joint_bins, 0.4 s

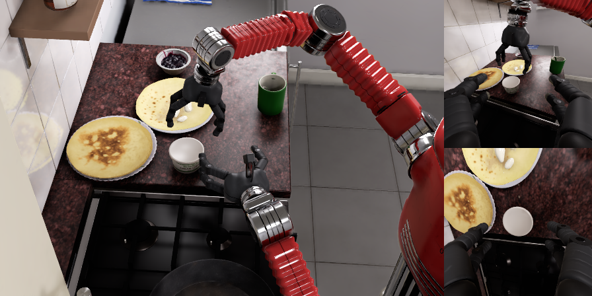R joints -37 126 61 84 106 -92 -140, 586 -412 1048, 19 -5 -98, -95 25 -20, 100, tips 18 -58 147, 18 58 147, -18 57 147, -18 -58 147. L joints 89 10 -57 91 -90 47 -106, 542 -213 1110, 11 -96 -27, -99 -8 -10, 104, tips 18 60 147, 18 -60 146, -18 -60 147, -18 59 147. Torso joints 297. Camera 754 622 2066, -16 -67 -73, -98 21 1

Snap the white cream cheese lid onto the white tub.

146 113 129 156 111 133 142 202 128 128 128 128 128 128 128 128 128 128 128 128 128 128 128 128 128 128 128 212 128 128 128 128 128 128 128 128 128 128 128 128 128
